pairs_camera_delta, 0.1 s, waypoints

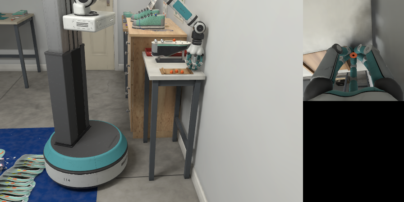R 266 -214 1720, -8 91 41, 48 40 -78, 14, tips 0 -16 146, 15 -5 146, 9 12 146, -8 12 146, -14 -5 145. Camera 1379, 3 -90 -43

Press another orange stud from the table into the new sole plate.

position x=+0 y=-3 z=-1 rotation rx=+0.4 ry=+0.5 rz=-0.4 grip=-14 thumb thumb_x=+0 thumb_y=+9 thumb_z=-5 index index_x=-12 index_y=+4 index_z=-7 middle middle_x=-8 middle_y=-11 middle_z=-8 ring ring_x=+7 ring_y=-11 ring_z=-8 little little_x=+13 little_y=+5 little_z=-7
